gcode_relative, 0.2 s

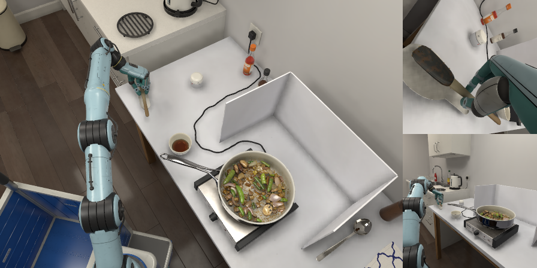R 111 774 54, 18 -38 -91, 90 44 0, 3, tips 20 42 148, 20 72 149, 8 54 75, -12 51 67, -26 50 60. Camera 524 -40 1195, -8 49 -87, 98 20 3

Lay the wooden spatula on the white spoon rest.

G91 G1 X0.7 Y-0.3 Z-9.0 A0.0 B0.0 C0.0 S0.0
